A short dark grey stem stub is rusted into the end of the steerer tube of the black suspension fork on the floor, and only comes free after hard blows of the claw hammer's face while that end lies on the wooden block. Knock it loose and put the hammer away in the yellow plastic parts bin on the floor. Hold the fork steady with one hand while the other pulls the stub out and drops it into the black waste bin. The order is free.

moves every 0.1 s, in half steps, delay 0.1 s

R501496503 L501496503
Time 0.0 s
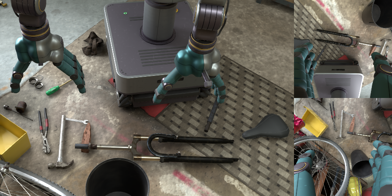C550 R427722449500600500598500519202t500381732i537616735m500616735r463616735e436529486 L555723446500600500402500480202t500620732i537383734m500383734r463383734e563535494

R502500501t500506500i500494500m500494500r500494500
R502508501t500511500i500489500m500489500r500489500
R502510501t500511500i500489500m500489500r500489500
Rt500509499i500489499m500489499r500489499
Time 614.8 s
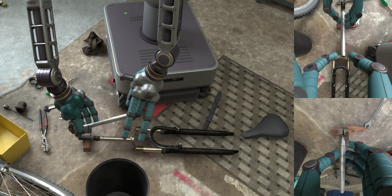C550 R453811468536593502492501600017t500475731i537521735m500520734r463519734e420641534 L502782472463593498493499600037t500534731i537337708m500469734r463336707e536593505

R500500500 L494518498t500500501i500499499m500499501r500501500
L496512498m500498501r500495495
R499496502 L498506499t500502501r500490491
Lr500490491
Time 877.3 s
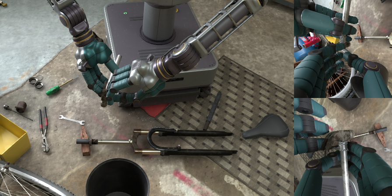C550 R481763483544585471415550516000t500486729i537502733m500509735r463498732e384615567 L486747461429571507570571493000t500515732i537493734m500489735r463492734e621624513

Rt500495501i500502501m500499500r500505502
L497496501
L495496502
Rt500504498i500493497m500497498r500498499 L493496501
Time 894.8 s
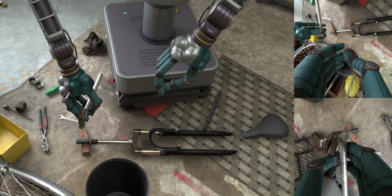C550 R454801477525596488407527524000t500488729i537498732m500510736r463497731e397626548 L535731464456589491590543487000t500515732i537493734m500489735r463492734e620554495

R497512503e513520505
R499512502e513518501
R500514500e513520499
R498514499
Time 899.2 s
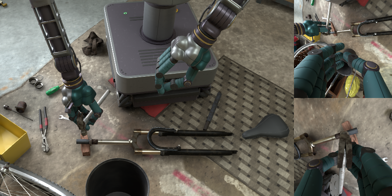C550 R453817477522596485406525524000t500489729i537498732m500511735r463500732e418627519 L535731464456589491589543487000t500515732i537493734m500489735r463492734e620554495

Re493506508
hold
hold
hold
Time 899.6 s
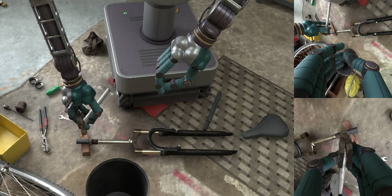C550 R453816478523596486406525524000t500489729i537498732m500511735r463500732e417626519 L535731464456589491589543487000t500515732i537493734m500489735r463492734e620554495

hold
R502496501501500503500
R503500503501500507500
R506506502504500510500
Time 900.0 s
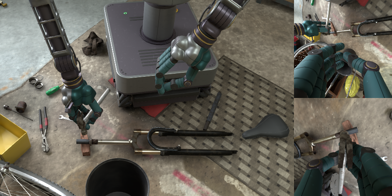C550 R454816478522597487406525524000t500489729i537498732m500511735r463500732e417626519 L535731464456589491589543487000t500515732i537493734m500489735r463492734e620554495

R501508503507500516500
R498510499508500518500
R497510497508500523500
R495510496510498523500
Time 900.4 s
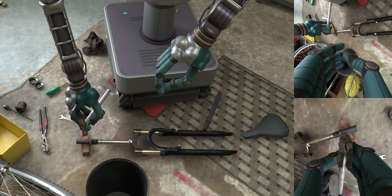C550 R454820478514598490404516525000t500489729i537498732m500511735r463499732e432624505 L535731464456589491589543487000t500515732i537493734m500489735r463492734e620554495

R500510496510498523500
R497508497508500523500
R502506496505500519500
R499502497503500514500
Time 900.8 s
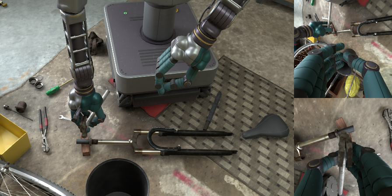C550 R453823478502600496403503525000t500489729i537497731m500511735r463499732e453625495 L535731464456589491589543487000t500515732i537493734m500489735r463492734e620554495

R499498497503498510500
hold
hold
R501492503498500504500 Lm500502499
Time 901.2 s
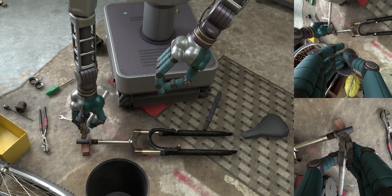C550 R453824477497600497403498525000t500489729i537497731m500511735r463499732e462627493 L535731464456589491589543487000t500515732i537493734m500489735r463492734e620554495

hold
hold
hold
hold
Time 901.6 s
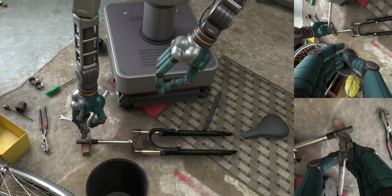C550 R453824478496600497403497525000t500489729i537497731m500511735r463499732e465627492 L535731464456589491589543487000t500515732i537493734m500489735r463492734e620554495

hold
R499494502
Lm500503499
hold
hold
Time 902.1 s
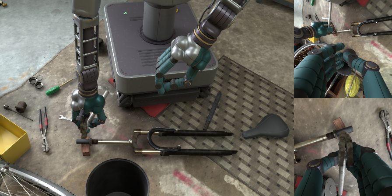C550 R453824478496600497403497525000t500489729i537497731m500511735r463499732e466627492 L535731464456589491589543487000t500515732i537493734m500489735r463492734e620554495

hold
R501468498
R501440498
R500408496500500500500e510418450
R502392501e504404448
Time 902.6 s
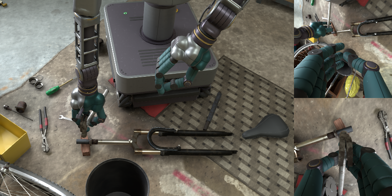C550 R453819477496600496403497525000t500489729i537497731m500511735r463499732e468622488 L535731464456589491589543487000t500515732i537493734m500489735r463492734e620554495

R499378502e509392447
R504374502e520390452
R501372503e517386459
R506374502e507390468
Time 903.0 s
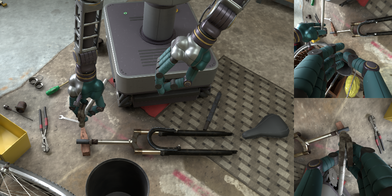C550 R453797477496600495403497525000t500489729i537497731m500511735r463499732e475600478 L535731464456589492589543487000t500515732i537493734m500489735r463492734e620554495

R503384503e492398477 Lt500498499
R503400503e489412485
R500424504e484432491
R501444503e480454496
